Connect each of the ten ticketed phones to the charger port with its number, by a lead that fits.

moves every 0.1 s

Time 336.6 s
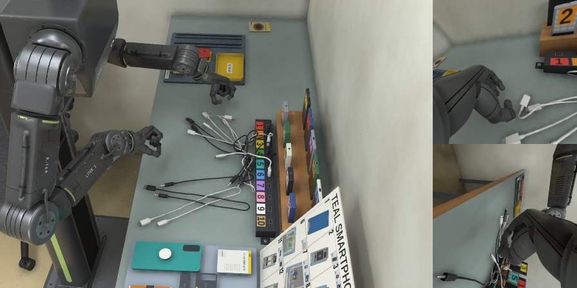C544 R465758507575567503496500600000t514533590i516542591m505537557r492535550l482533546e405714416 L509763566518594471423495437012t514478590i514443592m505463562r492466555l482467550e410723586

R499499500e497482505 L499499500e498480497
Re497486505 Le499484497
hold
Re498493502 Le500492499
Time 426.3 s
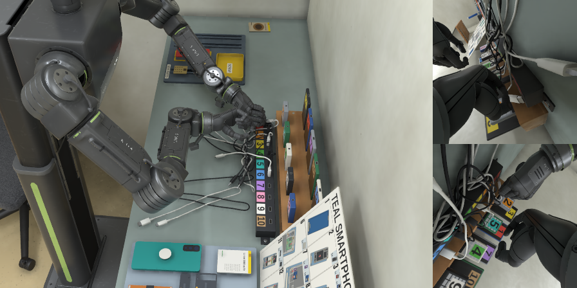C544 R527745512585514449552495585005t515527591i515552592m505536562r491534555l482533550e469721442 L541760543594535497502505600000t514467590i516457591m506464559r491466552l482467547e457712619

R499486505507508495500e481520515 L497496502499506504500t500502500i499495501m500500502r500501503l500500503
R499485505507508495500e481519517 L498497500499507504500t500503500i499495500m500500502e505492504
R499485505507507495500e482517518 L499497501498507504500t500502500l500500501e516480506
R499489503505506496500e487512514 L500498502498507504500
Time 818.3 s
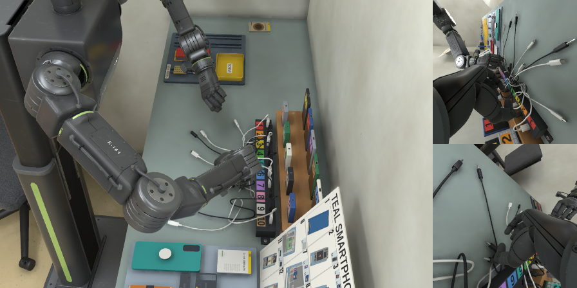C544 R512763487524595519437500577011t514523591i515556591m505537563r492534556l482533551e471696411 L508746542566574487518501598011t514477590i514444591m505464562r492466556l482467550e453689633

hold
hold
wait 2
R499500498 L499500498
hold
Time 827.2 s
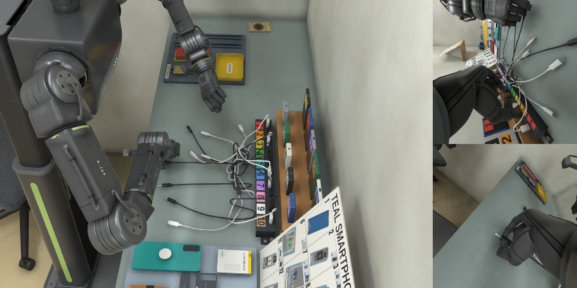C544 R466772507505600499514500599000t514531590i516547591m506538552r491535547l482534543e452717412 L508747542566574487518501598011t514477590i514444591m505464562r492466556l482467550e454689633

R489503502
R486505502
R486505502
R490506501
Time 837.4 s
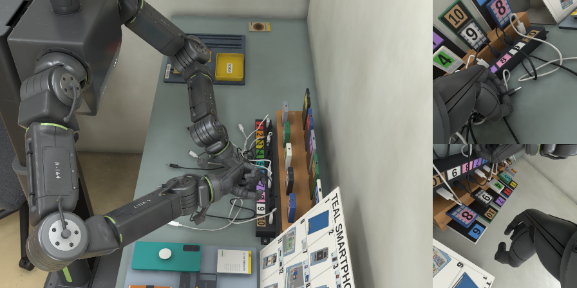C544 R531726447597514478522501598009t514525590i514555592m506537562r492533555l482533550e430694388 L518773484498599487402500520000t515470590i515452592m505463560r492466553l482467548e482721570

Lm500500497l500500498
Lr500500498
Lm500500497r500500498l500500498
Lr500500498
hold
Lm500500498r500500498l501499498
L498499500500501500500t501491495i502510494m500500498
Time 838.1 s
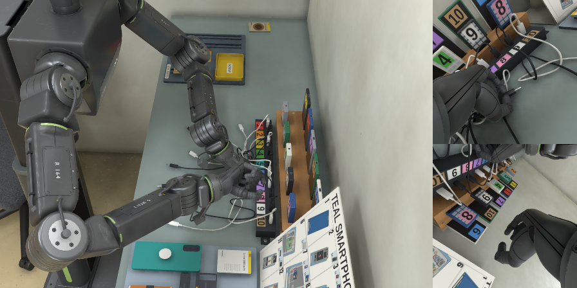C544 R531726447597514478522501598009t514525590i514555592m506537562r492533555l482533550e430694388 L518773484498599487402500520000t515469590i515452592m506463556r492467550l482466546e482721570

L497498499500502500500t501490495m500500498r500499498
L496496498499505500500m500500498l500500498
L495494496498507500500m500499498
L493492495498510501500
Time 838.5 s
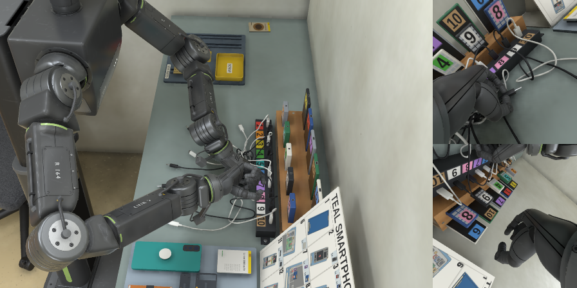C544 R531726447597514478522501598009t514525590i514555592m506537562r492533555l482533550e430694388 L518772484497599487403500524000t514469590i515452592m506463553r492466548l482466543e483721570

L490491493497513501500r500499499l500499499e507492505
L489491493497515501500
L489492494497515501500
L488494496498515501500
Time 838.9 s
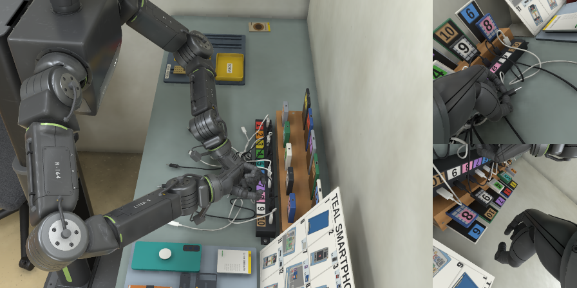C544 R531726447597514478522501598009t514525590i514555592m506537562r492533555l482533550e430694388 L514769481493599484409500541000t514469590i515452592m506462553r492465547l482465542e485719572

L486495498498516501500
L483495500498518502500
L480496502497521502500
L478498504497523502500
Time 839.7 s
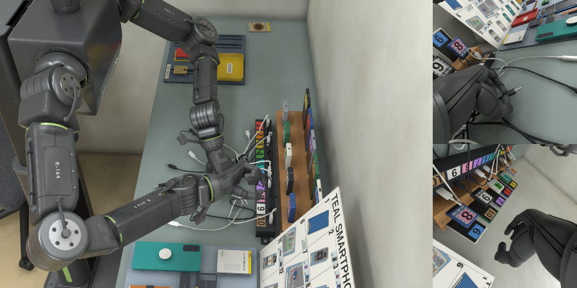C544 R531726447597514478522501598009t514525590i514555592m506537562r492533555l482533550e430694388 L500768482483597485437500578000t514469590i515452592m506462553r492465547l482465542e488712580

L475499507499519502500
L471499508499519502500
L464500511499520502500
L454500515499522502500
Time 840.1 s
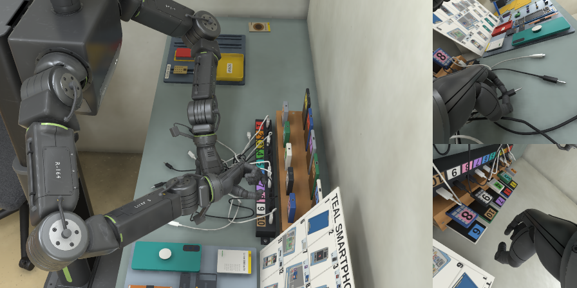C544 R532726447597514478522501598009t514525590i514555592m506537562r492533555l482533550e430694388 L491768485478597489456500590000t514469590i515452592m506462553r492465547l482465542e490709583

L445500520499524502500
L439500523499524502500e501491513
L436500524500525502500
L439501523500523502500
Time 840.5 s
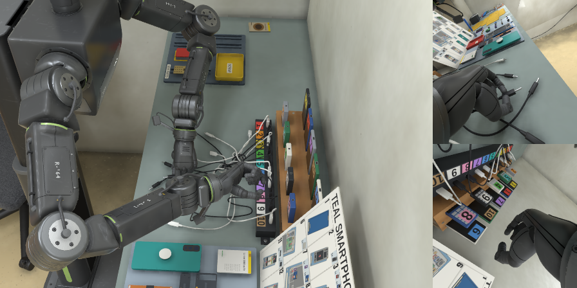C544 R531726447597514478522501598009t514525590i514555592m506537562r492533555l482533550e430694388 L471768492474597495482501598000t514469590i515452592m506462553r492465547l482465542e490706588

L446501520500521502500
L459500516500516502500
L475500510
hold
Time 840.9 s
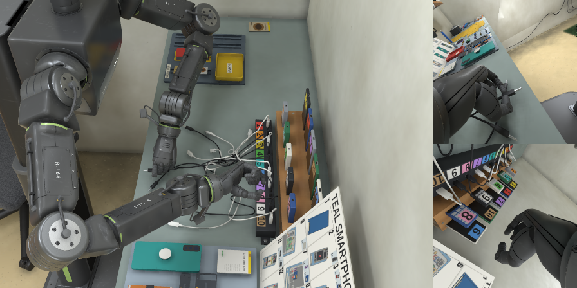C544 R531726447597514478522501598009t514525590i514555592m506537562r492533555l482533550e430694388 L459768496472596499498501600000t514469590i515452592m506462553r492465547l482465542e490706590

hold
hold
hold
hold
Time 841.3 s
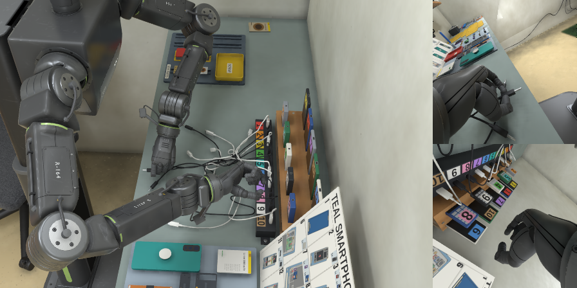C544 R531726447597514478522501598009t514525590i514555592m506537562r492533555l482533550e430694388 L459768497472596499499500600000t514469590i515452592m506462553r492465547l482465542e490706589

hold
hold
hold
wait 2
R501498504 L498496500
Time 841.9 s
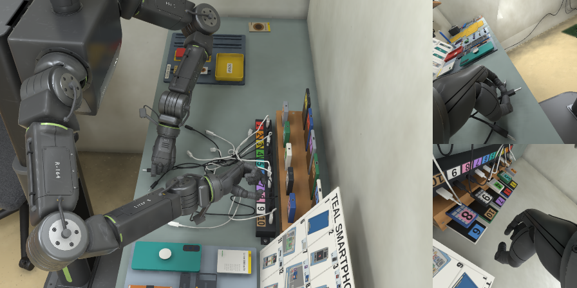C544 R531726447597514478522501598009t514525590i514555592m506537562r492533555l482533550e430694388 L459768497472596499499500600000t514469590i515452592m506462553r492465547l482465542e490706589

R503496507 L499492500
R506495511 L500487501500500498500
R507494513 L502484501500500497500
R508495515 L507479501500500494500
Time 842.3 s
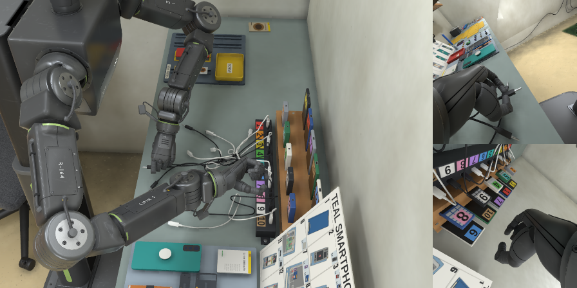C544 R534725450597514478522501598009t514525590i514555592m506537562r492533555l482533550e433695389 L459764497474596499499500600000t514469590i515452592m506462553r492465547l482465542e490704590

R509495516500500499500 L512476501499500490500t502491496i502509495r499499500
R511495518 L518476501499500485500
R512496519 L523478501499501480500
R513498521 L526479501500501478500
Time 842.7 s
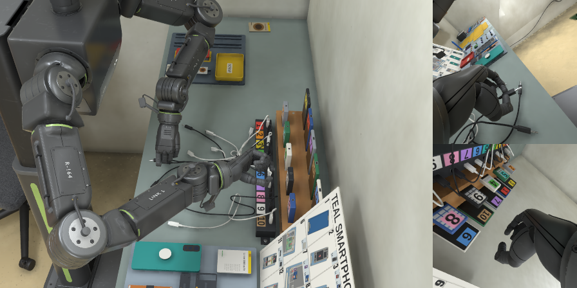C544 R537724456597513478522501598009t514525590i514555592m506537562r492533555l482533550e438697391 L466757497490600499499501600000t514469590i517452592m506462553r491464547l482465542e492701591

R513500521501500500500 L528480501500501476500
R512501520 L529481502499500476500
R511502519 L529482502499500476500
R510503517 L529482502499500476500e504490499
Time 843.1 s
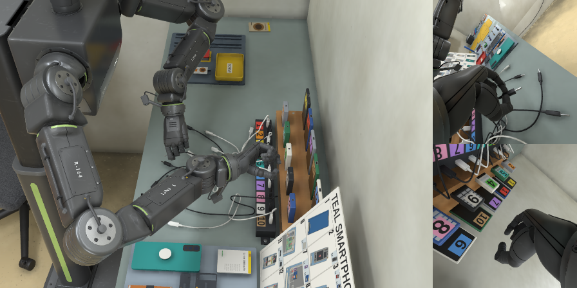C544 R541724462597514478522500598009t514525590i514555592m506537562r492533555l482533550e444701395 L475752497514599498500502600000t514469590i517452592m506462553r491464547l482465542e493698592

R509503515 L529482501500501475500
R507504513 L529482501499501475500
R505504511 L529483501499501475500
R503503508 L529483501499500476500
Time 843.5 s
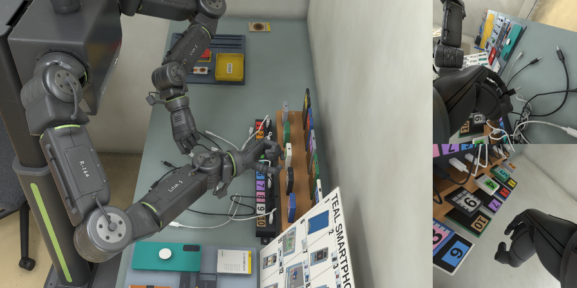C544 R544726466597514479522500598009t514525590i514555592m506537562r492533555l482533550e448703399 L487745497543590497502502600000t514469590i517452592m506462553r491464547l482465542e494695592

L529483502500500476500
L529483501500500476500
L530484501499500475500e502495501
L530484501499501475500
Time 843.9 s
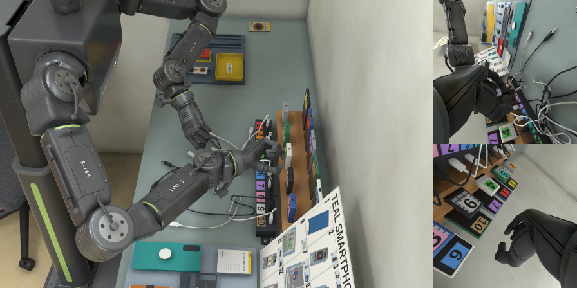C544 R545726467597514479522500598009t514525590i514555592m506537562r492533555l482533550e449704399 L498739498566575497502502600000t514469590i517452592m506462553r491464547l482465542e495694592

L530484501499501475500
L532484502500501476500
L534485501499500476500
L539486501499500476500
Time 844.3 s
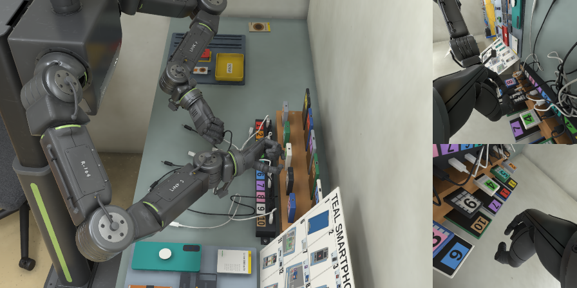C544 R545726467597514479522500598009t514525590i514555592m506537562r492533555l482533550e449704399 L508734498582557496504501600000t514469590i517452592m506462553r491464547l482465542e495693593

L543488501499500475500e500497503
L551491501499501476500e501494502
L557494500500501478500
L562498499500501482500
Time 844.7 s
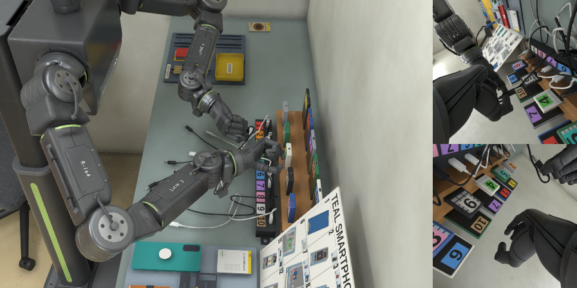C544 R545726467597514479522500598009t514525590i514555592m506537562r492533555l482533550e449704399 L527730498595531495505501600000t514469590i517452592m506462553r491464547l482465542e495692594

L561502499500500486500
L544503500
L524502500
hold
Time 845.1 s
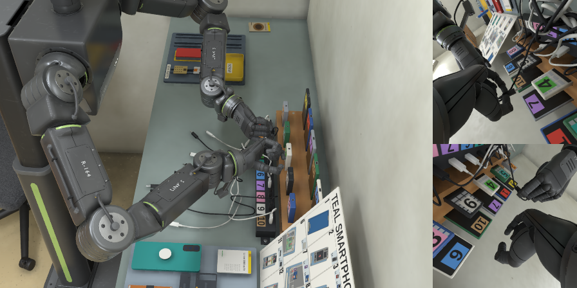C544 R545726467597514479522500598009t514525590i514555592m506537562r492533555l482533550e449704399 L541731498597522496505500600000t514469590i517452592m506462553r491464547l482465542e495692593

hold
hold
hold
hold
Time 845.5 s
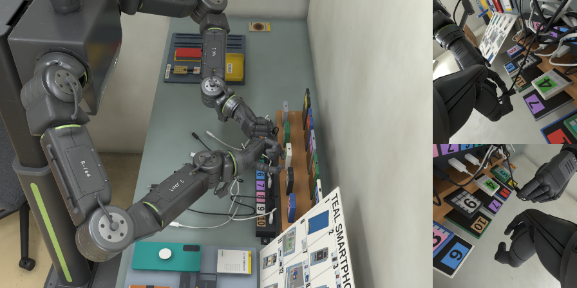C544 R545726467597514479522500598009t514525590i514555592m506537562r492533555l482533550e449704399 L541731498597522495505500600000t514469590i517452592m506462553r491464547l482465542e495692592

hold
hold
hold
hold
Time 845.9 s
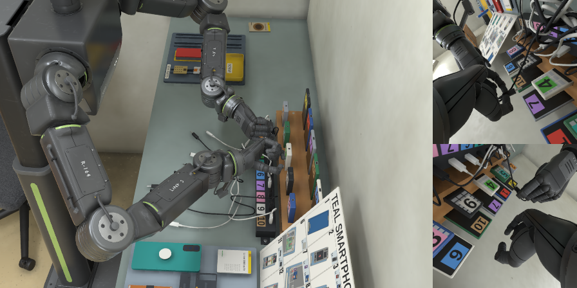C544 R545726467597514479522500598009t514525590i514555592m506537562r492533555l482533550e449704399 L541731498597522495505500600000t514469590i517452592m506462553r491464547l482465542e495692592

hold
hold
hold
hold
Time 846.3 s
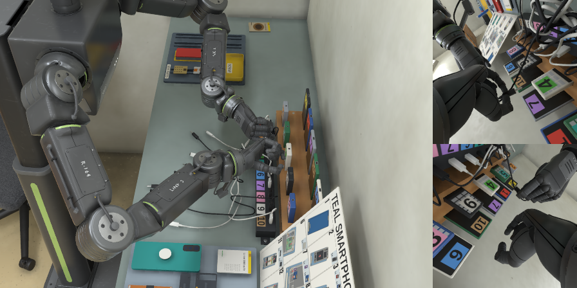C544 R545726467597514479522500598009t514525590i514555592m506537562r492533555l482533550e449704399 L541731498597522495505500600000t514469590i517452592m506462553r491464547l482465542e495692592

hold
hold
hold
hold
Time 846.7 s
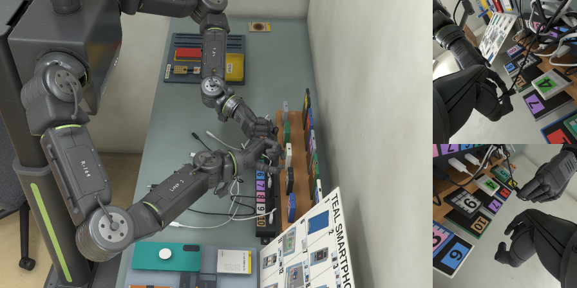C544 R545726467597514479522500598009t514525590i514555592m506537562r492533555l482533550e449704399 L541731498597522495505500600000t514469590i517452592m506462553r491464547l482465542e495692592

hold
hold
hold
hold
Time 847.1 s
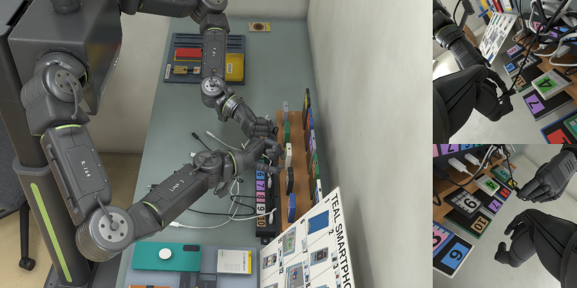C544 R545726467597514479522500598009t514525590i514555592m506537562r492533555l482533550e449704399 L541731498597522495505500600000t514469590i517452592m506462553r491464547l482465542e495692592

hold
hold
hold
hold
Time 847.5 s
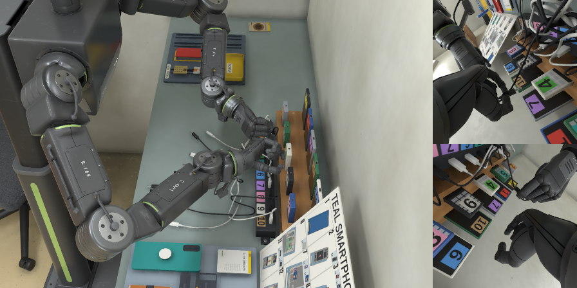C544 R545726467597514479522500598009t514525590i514555592m506537562r492533555l482533550e449704399 L541731498597522495505500600000t514469590i517452592m506462553r491464547l482465542e495692592

hold
hold
hold
hold
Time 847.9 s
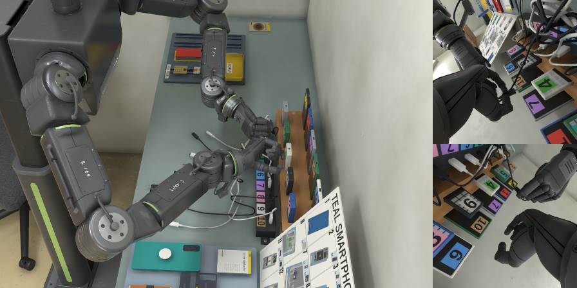C544 R545726467597514479522500598009t514525590i514555592m506537562r492533555l482533550e449704399 L541731498597522495505500600000t514469590i517452592m506462553r491464547l482465542e495692592

hold
hold
hold
hold
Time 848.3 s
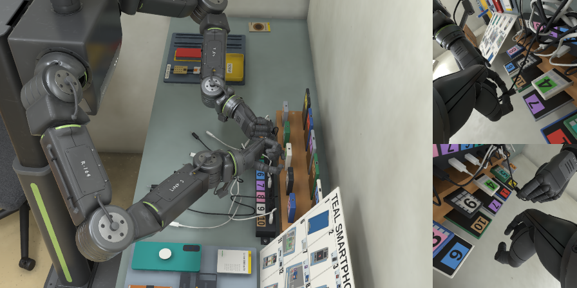C544 R545726467597514479522500598009t514525590i514555592m506537562r492533555l482533550e449704399 L541731498597522495505500600000t514469590i517452592m506462553r491464547l482465542e495692592

hold
hold
hold
hold
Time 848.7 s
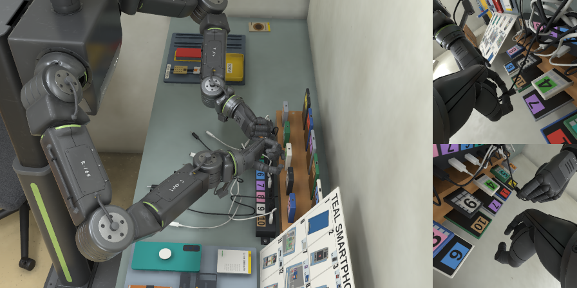C544 R545726467597514479522500598009t514525590i514555592m506537562r492533555l482533550e449704399 L541731498597522495505500600000t514469590i517452592m506462553r491464547l482465542e495692592

hold
hold
hold
hold
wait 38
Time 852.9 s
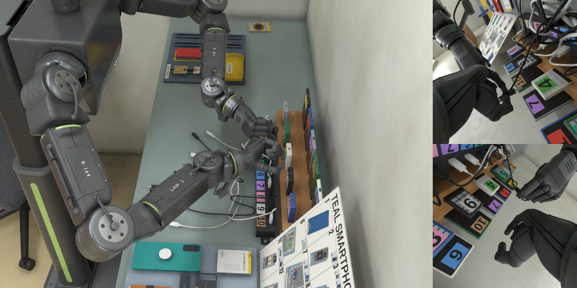C544 R545726467597514479522500598009t514525590i514555592m506537562r492533555l482533550e449704399 L541731498597522495505500600000t514469590i517452592m506462553r491464547l482465542e495692592

hold
hold
hold
hold
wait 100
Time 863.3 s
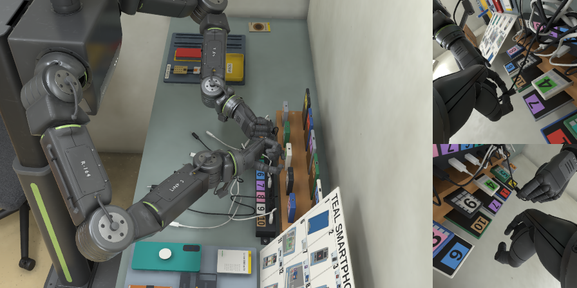C544 R545726467597514479522500598009t514525590i514555592m506537562r492533555l482533550e449704399 L541731498597522495505500600000t514469590i517452592m506462553r491464547l482465542e495692592

hold
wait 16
L514503500500500499500t501492496e503498495
R499499500 L527506499e504499492
L534507499e504499490
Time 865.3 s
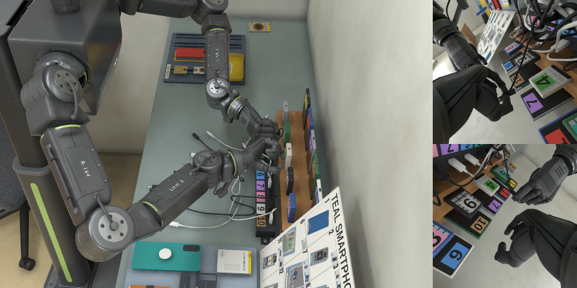C544 R545726467597514479522500598009t514525590i514555592m506537562r492533555l482533550e449704399 L547732497598521495505500600000t514469590i517452592m506462553r491464547l482465542e496692591

L529506499e503501491
L518504500
hold
hold
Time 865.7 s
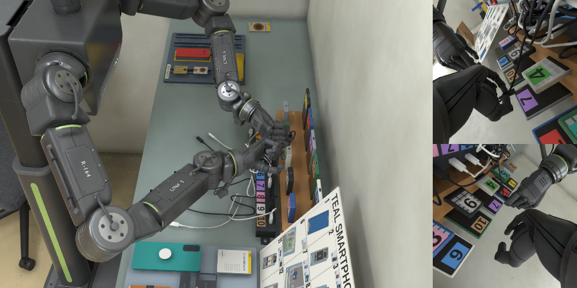C544 R545726467597514479522500598009t514525590i514555592m506537562r492533555l482533550e449704399 L553734497598521495505500600000t514469590i517452592m506462553r491464547l482465542e497692589

L500499501
hold
hold
hold
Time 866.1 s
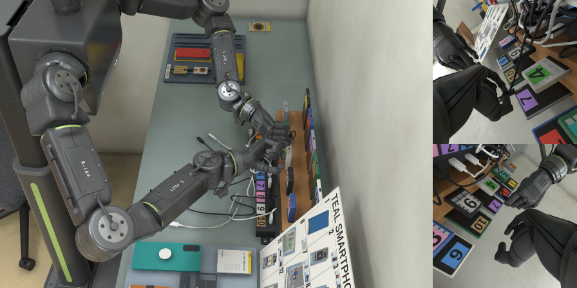C544 R545726467597514479522500598009t514525590i514555592m506537562r492533555l482533550e449704399 L553734497598521495505500600000t514469590i517452592m506462553r491464547l482465542e497692589

hold
R499499501
hold
hold
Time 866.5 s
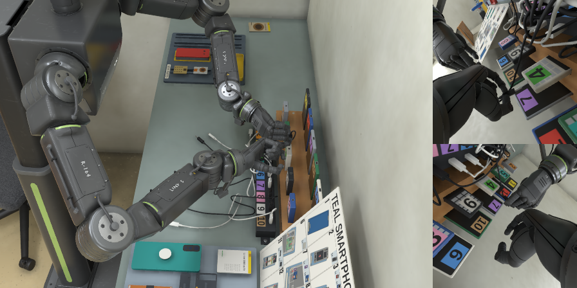C544 R545726467597514479522500598009t514525590i514555592m506537562r492533555l482533550e449704399 L553734497598521495505500600000t514469590i517452592m506462553r491464547l482465542e497692589

hold
hold
hold
hold
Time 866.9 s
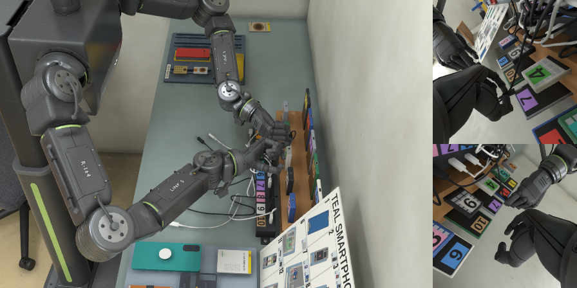C544 R545726467597514479522500598009t514525590i514555592m506537562r492533555l482533550e449704399 L553734497598521495505500600000t514469590i517452592m506462553r491464547l482465542e497692589

hold
hold
hold
hold
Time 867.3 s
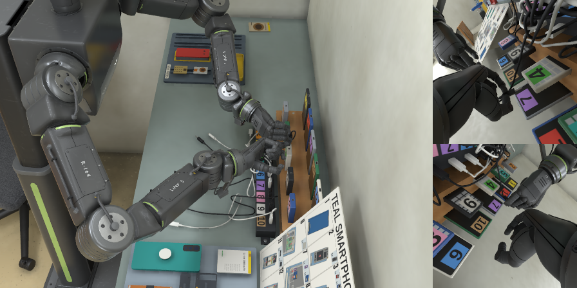C544 R545726467597514479522500598009t514525590i514555592m506537562r492533555l482533550e449704399 L553734497598521495505500600000t514469590i517452592m506462553r491464547l482465542e497692589

hold
hold
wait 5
L499500501498500500500
L499500501496500500500
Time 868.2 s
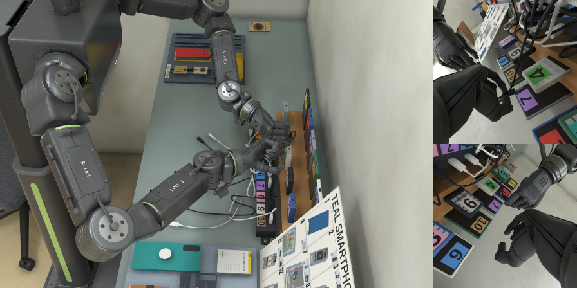C544 R545726467597514479522500598009t514525590i514555592m506537562r492533555l482533550e449704399 L553734497598521495505501600000t514469590i517452592m506462553r491464547l482465542e496692589

L500501501494500500500
L500502501494500500500
L500503501494500500500
L500503500494500500500
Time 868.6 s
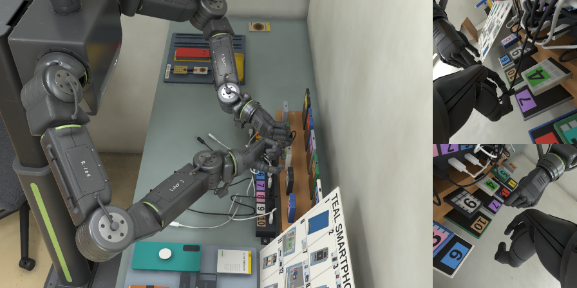C544 R545726467597514479522500598009t514525590i514555592m506537562r492533555l482533550e449704399 L553734497598521494504507600000t514469590i517452592m506462553r491464547l482465542e495695590

L499504500
L499505500
L499503501499500499500
hold
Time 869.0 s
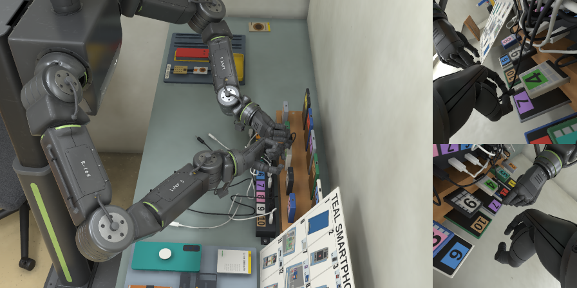C544 R545726467597514479522500598009t514525590i514555592m506537562r492533555l482533550e449704399 L553736497598521493505511599000t514469590i517452592m506462553r491464547l482465542e494698590

hold
hold
hold
hold
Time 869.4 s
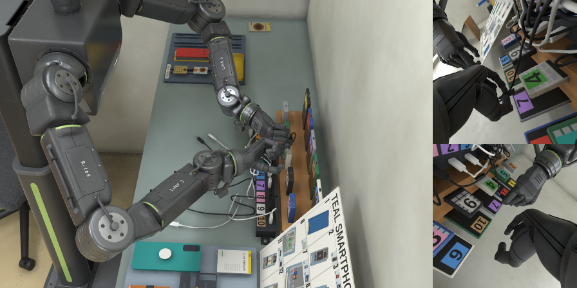C544 R545726467597514479522500598009t514525590i514555592m506537562r492533555l482533550e449704399 L553736497598520493505511599000t514469590i517452592m506462553r491464547l482465542e494698590

hold
hold
hold
hold
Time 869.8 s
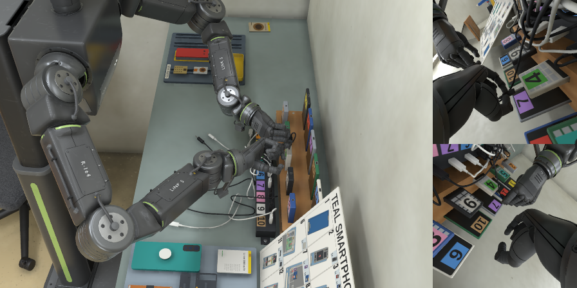C544 R545726467597514479522500598009t514525590i514555592m506537562r492533555l482533550e449704399 L553736497598520493505511599000t514469590i517452592m506462553r491464547l482465542e494698590

hold
hold
L499500500
hold
hold
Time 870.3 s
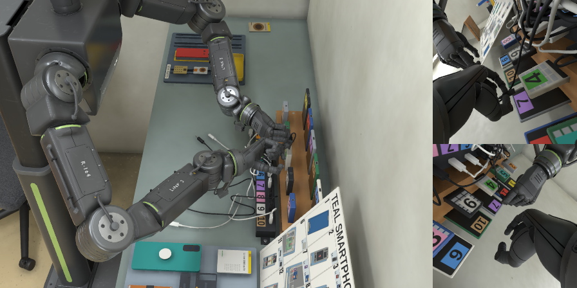C544 R545726467597514479522500598009t514525590i514555592m506537562r492533555l482533550e449704399 L553736497598520493505511599000t514469590i517452592m506462553r491464547l482465542e494698590

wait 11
L499500501
L499501501
L499502501
L499502500
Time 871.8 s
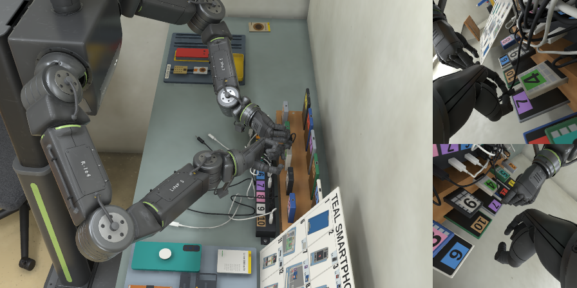C544 R545726467597514479522500598009t514525590i514555592m506537562r492533555l482533550e449704399 L553737497598520493505511599000t514469590i517452592m506462553r491464547l482465542e493699590

L499502500
L499502500
L499502501
hold
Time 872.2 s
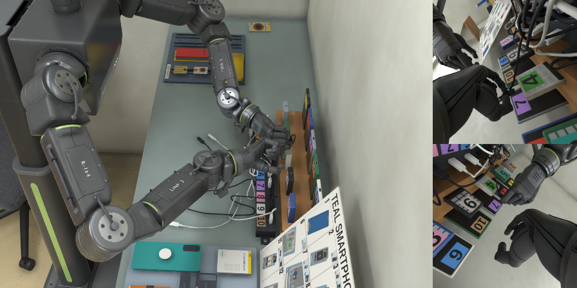C544 R545726467597514479522500598009t514525590i514555592m506537562r492533555l482533550e449704399 L553737497598520493505511599000t514469590i517452592m506462553r491464547l482465542e493699589

L499500501
hold
hold
hold
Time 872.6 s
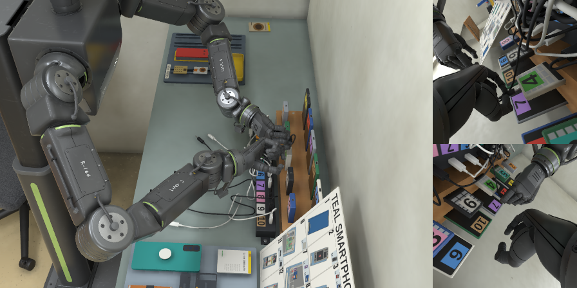C544 R545726467597514479522500598009t514525590i514555592m506537562r492533555l482533550e449704399 L553738497598520493505511599000t514469590i517452592m506462553r491464547l482465542e493699590

hold
hold
hold
hold
